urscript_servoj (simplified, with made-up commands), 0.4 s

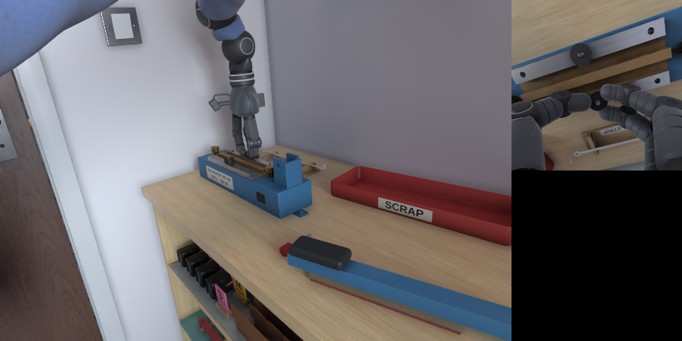R joints 121 8 -115 95 -67 29 111, 748 96 76, -1 0 -100, 41 91 0, 10, tips 0 -19 158, 15 14 159, -15 14 159. Torso joints 456. Camera 263 -570 339, 56 75 -35, 77 -62 -10
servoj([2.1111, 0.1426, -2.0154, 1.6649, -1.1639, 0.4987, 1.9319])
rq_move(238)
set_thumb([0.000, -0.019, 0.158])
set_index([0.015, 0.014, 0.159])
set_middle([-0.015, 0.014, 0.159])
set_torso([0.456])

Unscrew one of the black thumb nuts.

servoj([2.1717, 0.1156, -2.1086, 1.6795, -1.0468, 0.5423, 1.2873])
rq_move(255)
set_thumb([0.000, -0.003, 0.148])
set_index([0.015, -0.001, 0.151])
set_middle([-0.015, 0.000, 0.152])
set_torso([0.458])
